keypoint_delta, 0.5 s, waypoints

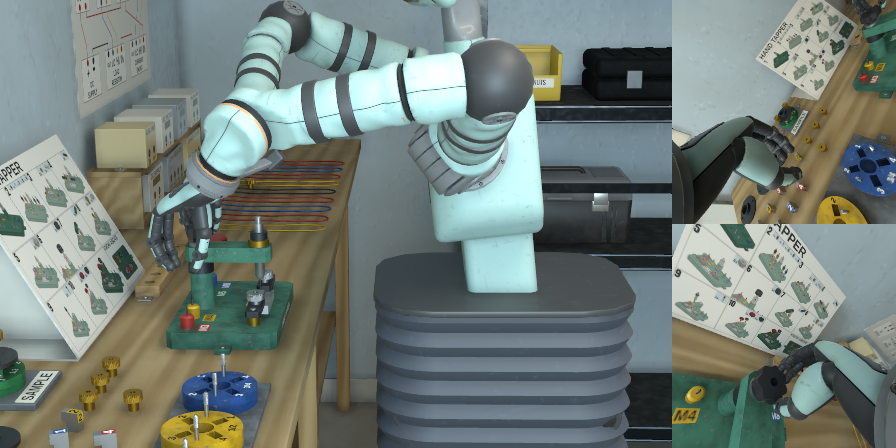R -223 459 1734, 0 100 1, -81 -1 58, 25, tips 1 22 103, 20 61 105, 5 56 103. L -193 397 1323, 0 100 0, 92 0 -40, 19, tips 13 -24 105, 20 -55 105, 5 -55 105. Base. Camera 617, 0 26 97, 100 1 0

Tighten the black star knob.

R496499494488499509516500491t511511499i499492499m500497500 L498501498505501499496501502t500501500i500500500m500500500 B500500500
